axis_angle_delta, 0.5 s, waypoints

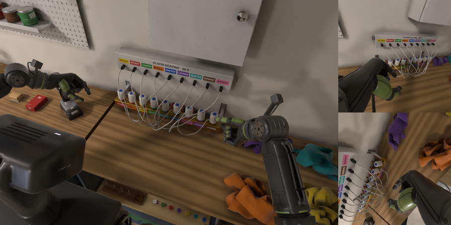R 482 -304 299, 37 87 -32, 26 -43 -86, 16, tips 15 25 125, 15 69 125, 6 43 74, -10 40 66, -22 39 59. L 442 217 299, -1 -71 -70, -100 1 1, 16, tips 15 -25 124, 15 -69 125, 6 -44 74, -10 -40 66, -22 -39 60. Base. Camera -59 -299 875, 66 22 -72, 33 -94 1

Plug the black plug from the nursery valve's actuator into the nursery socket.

right position: -4.5 0.4 1.0; rotation: -0.66 -0.24 0.72 12.6; gripper: 1.6; thumb: 0.0 0.0 0.0; index: 0.0 0.0 0.0; middle: 0.0 0.0 0.0; ring: 0.0 0.0 0.0; little: 0.0 0.0 0.0
left position: 0.0 0.0 0.0; gripper: 1.6; thumb: 0.0 0.0 0.0; index: 0.0 0.0 0.0; middle: 0.0 0.0 0.0; ring: 0.0 0.0 -0.1; little: 0.0 0.0 -0.1
base: 0.0 0.0 0.0
